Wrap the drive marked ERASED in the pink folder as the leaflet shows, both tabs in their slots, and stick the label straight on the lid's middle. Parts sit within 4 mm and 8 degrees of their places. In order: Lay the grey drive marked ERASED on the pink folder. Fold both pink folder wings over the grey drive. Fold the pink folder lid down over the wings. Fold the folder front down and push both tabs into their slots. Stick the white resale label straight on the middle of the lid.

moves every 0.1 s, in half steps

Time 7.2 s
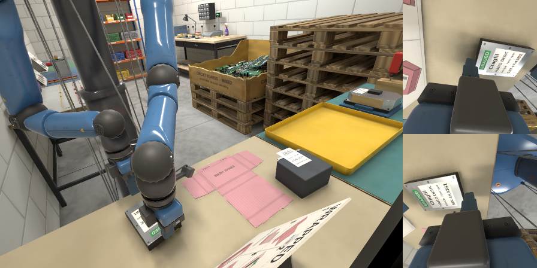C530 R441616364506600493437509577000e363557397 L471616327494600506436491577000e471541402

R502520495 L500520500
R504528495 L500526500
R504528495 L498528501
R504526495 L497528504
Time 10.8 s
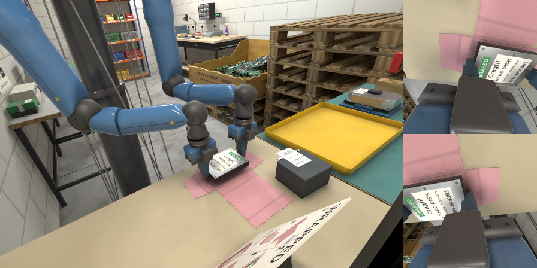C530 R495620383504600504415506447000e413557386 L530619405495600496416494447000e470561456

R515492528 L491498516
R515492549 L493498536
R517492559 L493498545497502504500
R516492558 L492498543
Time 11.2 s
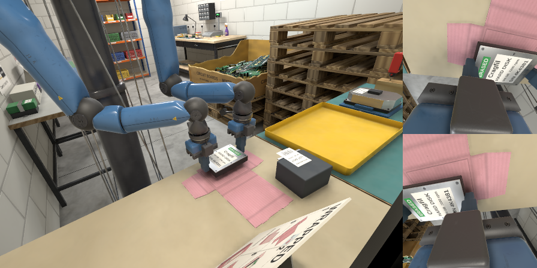C530 R496620392504600503415505447000e413557388 L531619413495600496415494447000e467561459

R515492540503500494500 L493498524
hold
R514492508503500494500
hold
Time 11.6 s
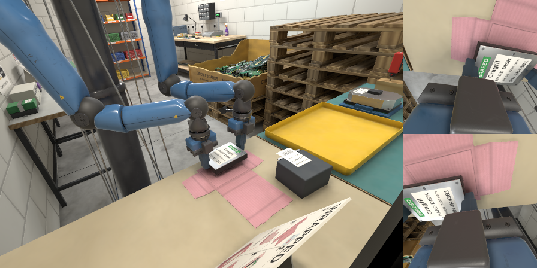C530 R496620394505600504415506448000e413557389 L531619416495600496415494447000e465561460

hold
hold
R511490487 L486498475
R510490465 L486498453
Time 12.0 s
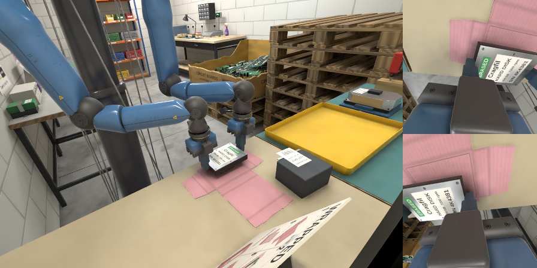C530 R496620392505600504415506448000e413557389 L531619413495600496415494447000e466561459

R509490454 L485498444498500505500
R511492457 L484498447
R512492475502498495500 L487498464
hold
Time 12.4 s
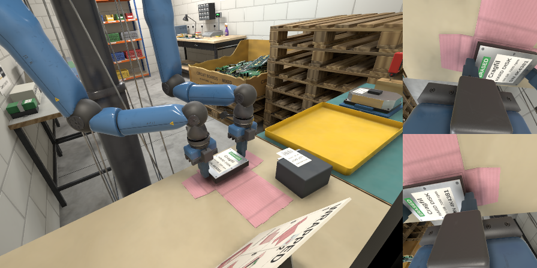C530 R495620383505600504415506447000e413557386 L530619404495600497415494447000e470561456

hold
hold
hold
hold
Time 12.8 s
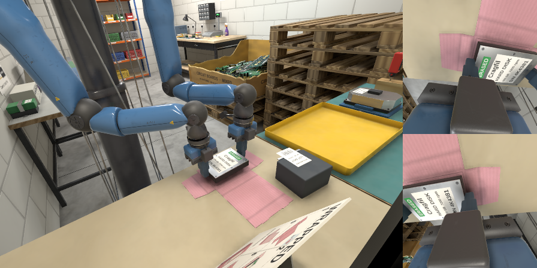C530 R495620383505600504415506447000e413557386 L530619405495600496415494447000e470561456

hold
R504492520 L480498509
R495492537 L471498523
R490492544 L468498529
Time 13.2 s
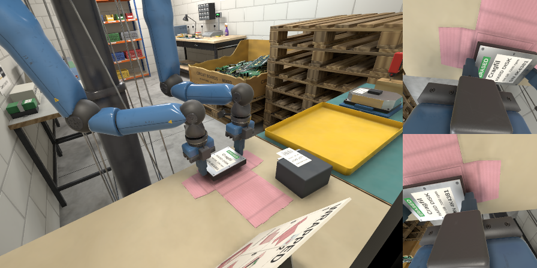C530 R493620387505600504415506447000e411557387 L528619408495600497415494447000e467561458

R491490542 L470498528
R499490528 L476498515
L485498502
hold
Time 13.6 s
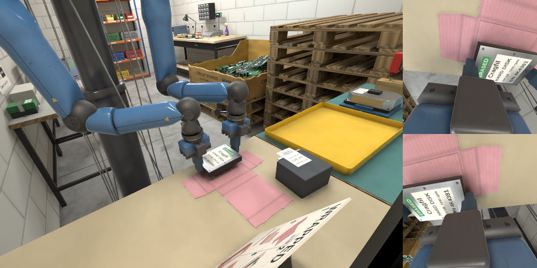C530 R491620391505600504415506447000e408558388 L525619412495600496415494447000e464561461

hold
hold
hold
R522492495 L497498481
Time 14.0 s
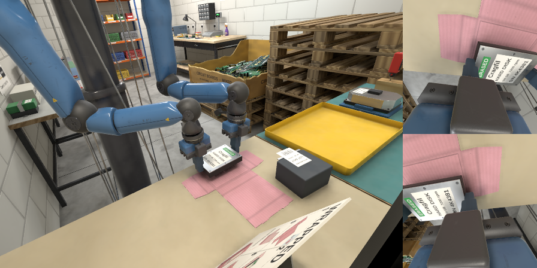C530 R491620390505600504415506447000e408558388 L525619412495600497416494447000e464561461

R530492479 L507498467
R535492472 L512498459
R536492473 L511498462
R527492487 L503498476
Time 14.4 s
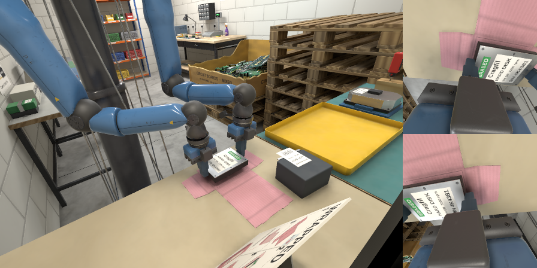C530 R495620383505600504415506447000e412557387 L530619405495600497415494447000e469561457

R517490502
R511490508
hold
hold
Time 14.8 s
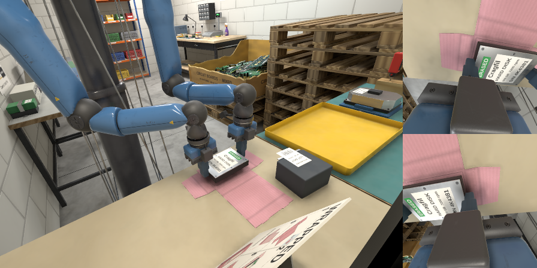C530 R495620383505600504415506447000e413557386 L530619405495600497415494447000e470561457

hold
R515500506 L492506493
R515508506 L490514494497498506500
R515510506503498494500 L490516494
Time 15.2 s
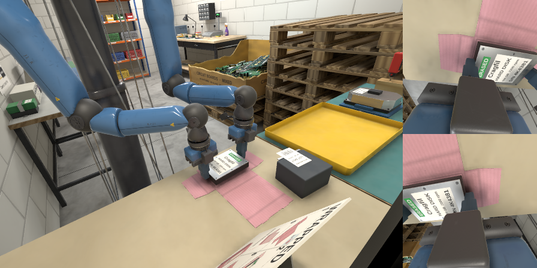C530 R495622383505600504415506447000e413557386 L530621405494600496416493446000e470561456

R515506506 L490514494497500504500
R513504507 L490510494
R513502507 L490508494
R509498504 L494504497
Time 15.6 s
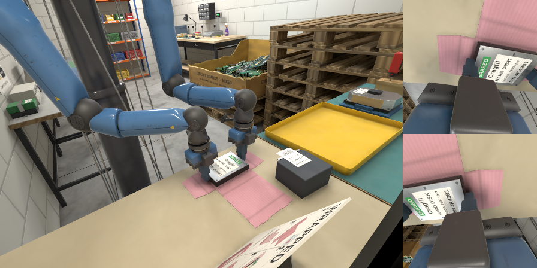C530 R496624383505600504416507446000e413557386 L530623405495600496416494446000e470561456

R503496501 L498500501
R496494497 L505496504
R489492492501500497500 L513492507
R486488492 L514486508
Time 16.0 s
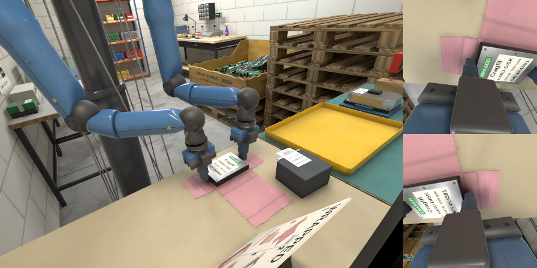C530 R494623382507600505416508446000e411557386 L532623406493600495416492446000e471561456

R487480493 L511482508
R494468497 L507470505
R497460499 L503460501
R500456500 L500454500
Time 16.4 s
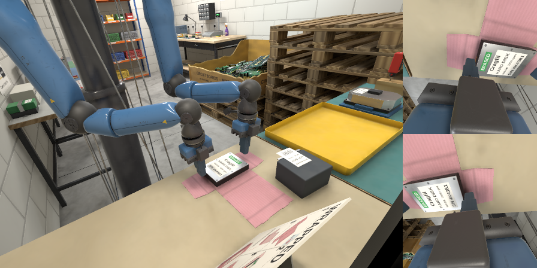C530 R493615381508600505416509446000e409558386 L533615407493600495416491446000e472561455

R500458500 L500458500
R500474500 L500474500
hold
L500498500
hold
B500501501
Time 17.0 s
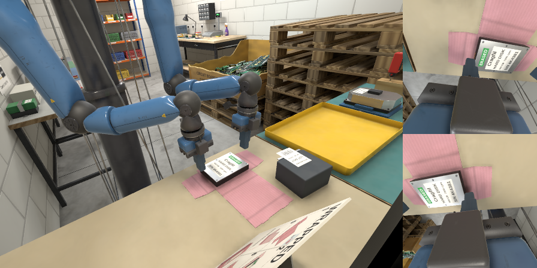C530 R493611381507600505416509446000e409558386 L533611407493600495416491446000e472561455

B500507510
B500517526
B500528543
B499537555
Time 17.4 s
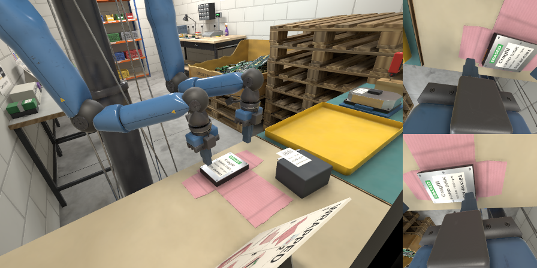C530 R501611390508600506420510440000e418558390 L539610419494600495420492440000e476561464

B498541560
B498539559
B499533550
B499523536
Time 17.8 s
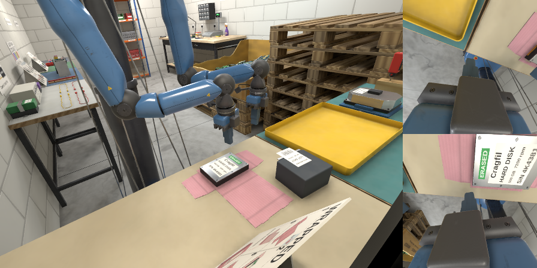C530 R522611421505600506432508427000e439558403 L554611455494600493432491427000e482561486

B499510517
hold
hold
hold
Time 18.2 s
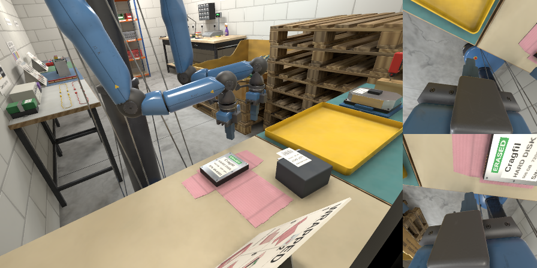C530 R523611424506600507434509425000e441558406 L554611460494600493434491425000e483561490

hold
hold
hold
hold
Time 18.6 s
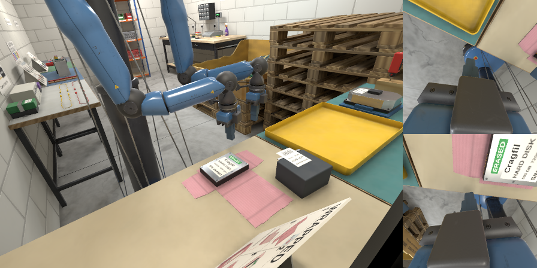C530 R523611425506600507434509425000e441558406 L555611460494600493434491425000e483561490

hold
hold
R491502489500502500500 L495500491500504500500
R483504477 L490504485500508500500
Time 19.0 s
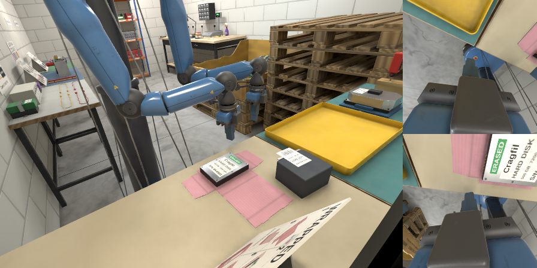C530 R522611423506600507434509426000e441558406 L554611459494600494433491426000e483561490

R470504457497506499500 L479506475501512497500
R455502438496510500500 L472504461501518497519
R440502421494510501500 L462500448501524497500
R434500409493512499500 L455498440503528496538
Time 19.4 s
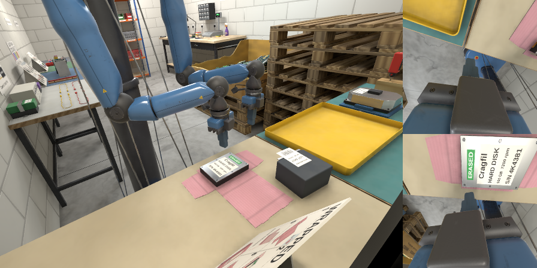C530 R513612411506600503429507430000e430560403 L548612451495600495424493436000e480561490

R432498405493512499500 L456498437503530496500
R430498406493512499500 L457500439501530497540
R433500407494512501500 L457502439501528497527
R433504407494512501500 L458506441501528497532
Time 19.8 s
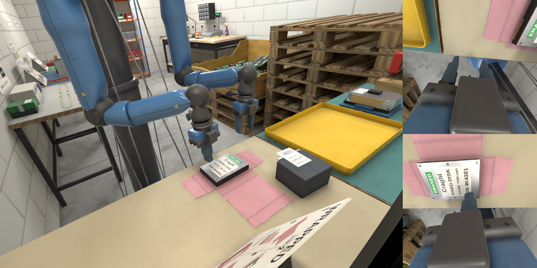C530 R498612390506600499423504436000e415561402 L538612438497600498411497454056e479561490

R433510407493514499500 L461516442501530497500
R435520410493514499500 L463526445502528499524
R444534424494512501500 L470536457502526499500
R457544439494508501500 L481542474501522497500
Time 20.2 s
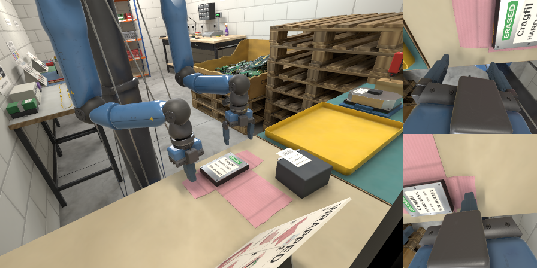C530 R483616371506600494417502444000e407560407 L530617426499600500403499475094e481561488

R475540463494506501500 L492534486499516498500
R490530485496504500500 L497522495500510500500
R497516495 L499510498
hold
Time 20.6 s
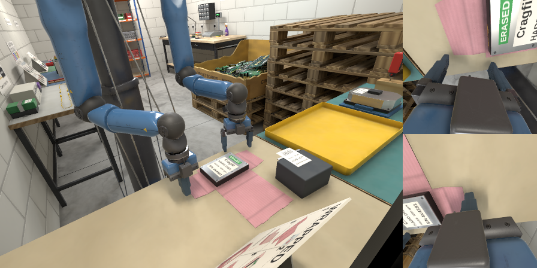C530 R480623366506599492416500447000e406560408 L529623424500600501402500483094e481561487

hold
hold
hold
R503498501
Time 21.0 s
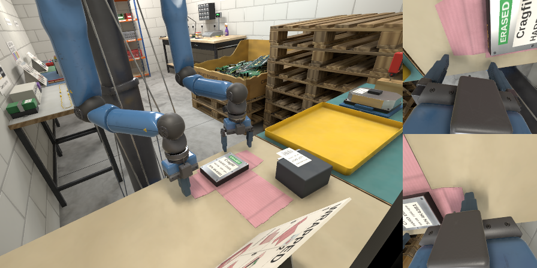C530 R480623366506599491416500447000e406560408 L529623424500600501402500483094e481561487

L501500502
hold
hold
hold
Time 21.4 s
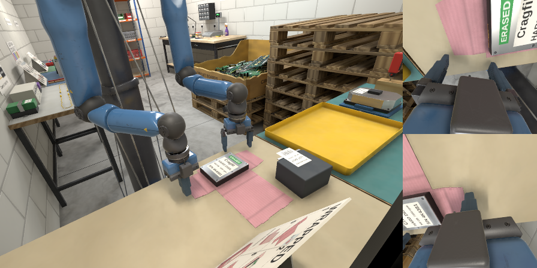C530 R480623366506599491416500447000e406560408 L529623424500600501402500483094e481561487

R500510500 L497510499
R501518502 L497518499497500499500
R501520502 L499520498
R501516502 L497516499500500500500
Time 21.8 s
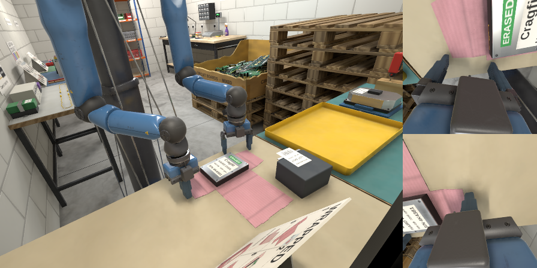C530 R480626366506599491415500447000e406560408 L529627424500600500402500483094e481561488

R505510504 L494508497
R507502505 L493502495
R509500504 L493500495
R506498503500502500500
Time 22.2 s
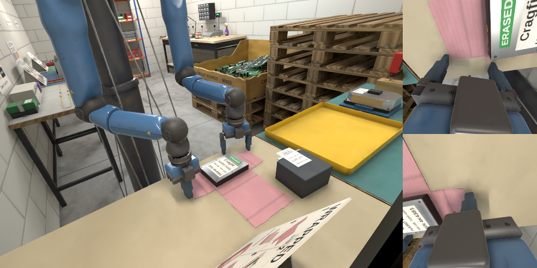C530 R481627367505599491415499447000e407560407 L528627424501600500402501482094e481561488

R506492503 L495492496
R506486503 L495486496
R504486503 L496486497
R503490501 L499492498
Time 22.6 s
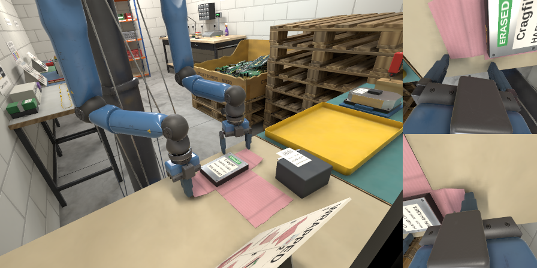C530 R481625367505599491415499447000e407560407 L528625424501600500402501482094e481561488

R498500496 L503502501
R495508496 L506508503
R496512497 L504510503
R501512502 L499510498
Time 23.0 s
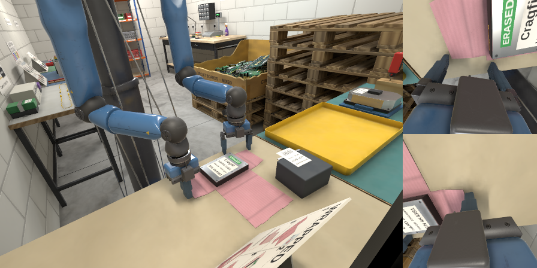C530 R481626367505599491415500447000e406560408 L529627424500600500402500482094e481561488

R505506504 L494506497
R508500507 L491500496
R507494505 L493494495
R507488505 L493488495499500503500
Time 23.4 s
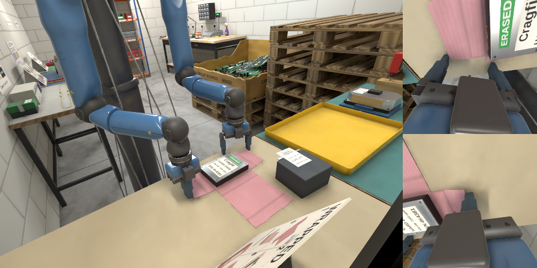C530 R481626367504599490415499447000e407560407 L528626423501600501402501482094e481561488

R510482506507498492500 L492478493496502509500
R511478508510498485500 L489472492495502516500
R514478508511500483500 L487470489495498521500
R515480510511502483500 L484472484495492521500
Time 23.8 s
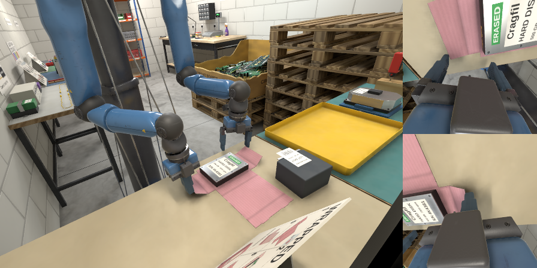C530 R483622368514599496416510447000e406560409 L526620422490600498403490479094e482561486

R518482513509500484500 L482476480494484517500
R521488513510500485500 L480482477494476517500
R521496513510500485500 L484486475494470517500
R520500512509500484500 L486488475492468518500
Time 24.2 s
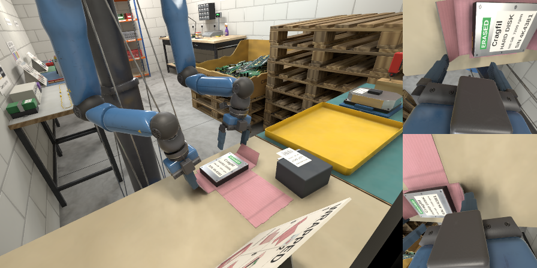C530 R487619370525597503418523448000e404559410 L523616417480597491411477461094e484560484

R521492513512500480500 L485480476489470522500
R524482514515500478500 L481470478488476523500
R529476519515500478500 L474468478489488517500
R535478522513500482500 L467472477492496511500
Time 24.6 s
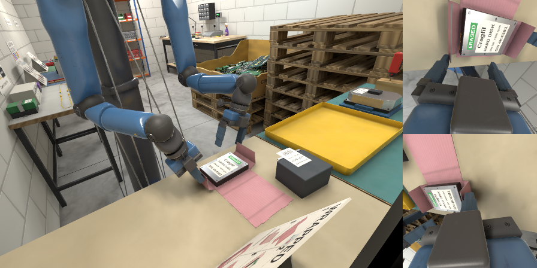C530 R493616374539591513422540451000e404559412 L518610412468592479422462451094e484560484

R536486524510498490500 L464484476495498503500
R538494523509498495500 L465496478497498495500
R535502522508498498500 L466506480497498490500
R531506519506498499500 L471512481498498488500
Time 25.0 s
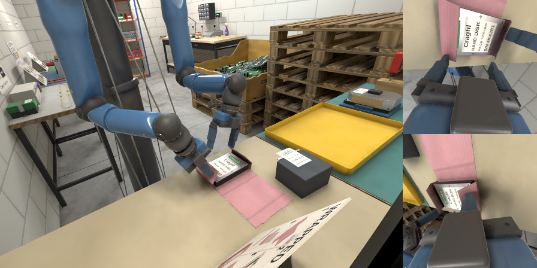C530 R500615379542589519425546453000e406560409 L510610407473593477421465450094e482561486

R525510516504498500500 L476518486498496485500
R517510511 L483522489501496481500
R510506506 L487524493506498474500
R503502501 L491526496509498470500
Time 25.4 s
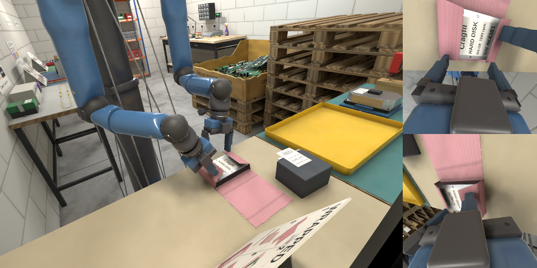C530 R504617381542588521425547453000e409560407 L507615405490597479417481448094e479561490

L495526496510498469500
L496526497510500469500
R496496497 L499522498501500477500
R495492496500498500500 L500518500492500486500
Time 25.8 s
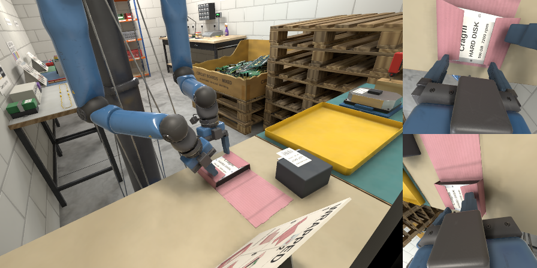C530 R503616381542588521425547453000e409560407 L506619405511598482415500447094e478561491

R499490494497490499500 L503512501487500489500
R509492491492480498500 L503512501485500490500
R520496482489472497500 L503512501483500489500
R529498475488468495500 L503514501480500488500
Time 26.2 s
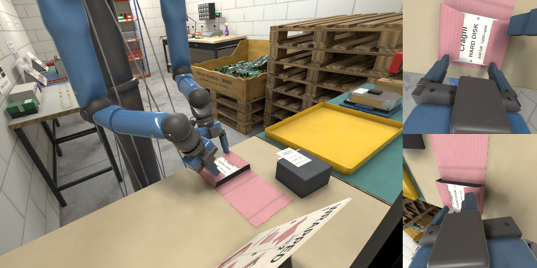C530 R505615378540589522435545438000e412560405 L506619405520593469415501447094e476560499

R535498469486468496500 L503514501479500487500
R540498464486466496500 L503514501479500487500
R541500462486466496500 L503514501480500488500
R542502461485468494500 L503514501481500490500
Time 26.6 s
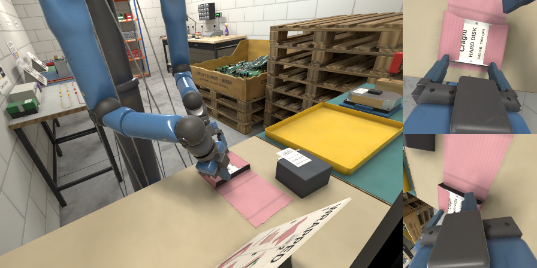C530 R514614370538590523455539420000e422561399 L506619405530583453415501447094e475559509

R543502462486468496500 L503514501482500492500
R541502463486466496500 L503512501485500494500
R541504462486466496500 L503512501491500496500
R541506462486468496500 L503512501495500498500
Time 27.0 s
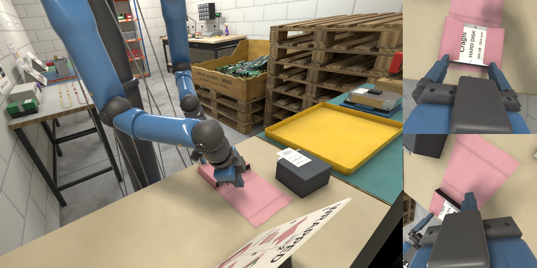C530 R523615362535591523479531407000e433559392 L506619405536575444415501447094e475558514

R541506463485468494500
R541506463485466494500 L503512501500500504500
R539506463486466496500
R539508463486468496500
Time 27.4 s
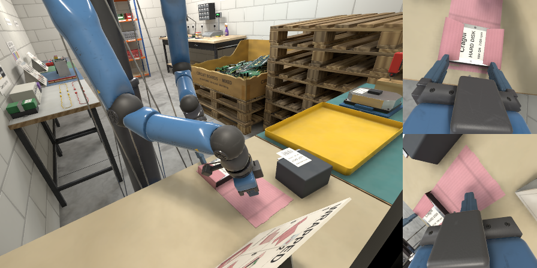C530 R531616354532592522505522402000e444556385 L506619405536574444415501447094e475558515

R541510463486468496500
R541510463486468496500
R540510464485466494500
R538512465485466494500
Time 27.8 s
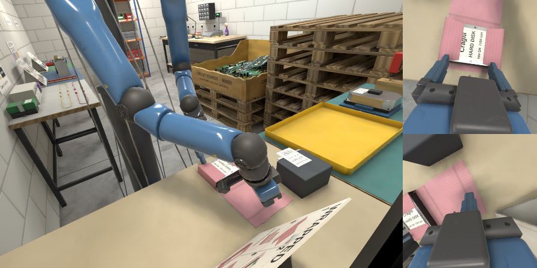C530 R540619346530593520531511405000e455550378 L506619405536574444415501447094e475558515

R534516470486468496500
R529516475486468496500
R520514482488474495500
R510510490491480496500
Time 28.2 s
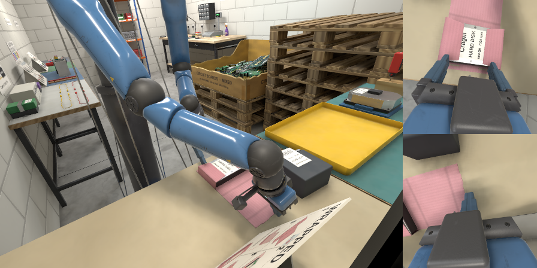C530 R545622342529594518551501414000e464543372 L506619405536574444415501447094e475558515

R504506495
R502502499
R502502499500500500500
hold
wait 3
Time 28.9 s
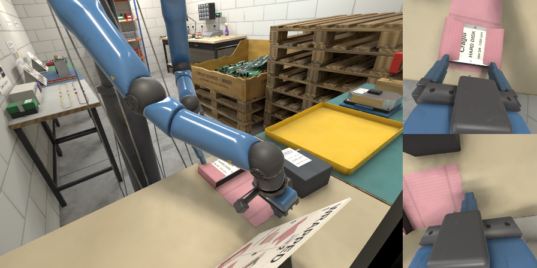C530 R545622341529594518553500415000e465542372 L506619405536574444415501447094e475558515

hold
R502502499
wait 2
R502510499
R501516502
R501518502
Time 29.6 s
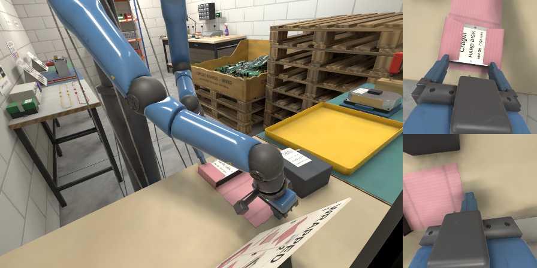C530 R545624342529594518553500415000e465542372 L506619405536574444415501447094e475558515

R501514502
R497508506
R494504510 L502512499
R494502510
